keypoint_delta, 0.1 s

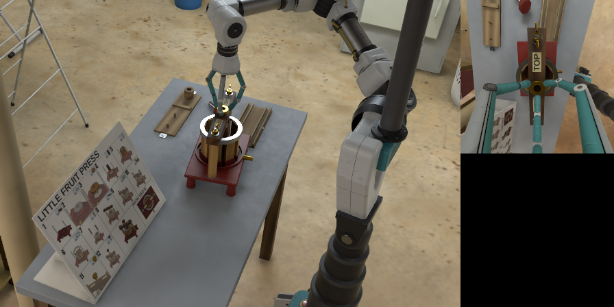R 56 1130 1499, 0 100 0, 75 0 -66, 30, tips 0 -22 199, 19 11 199, -18 11 199. Base. Camera 1378, 5 66 75, 100 -7 0

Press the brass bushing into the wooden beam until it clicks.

R500495500511500490488500511t500513496i482489494m517490494 B500500500
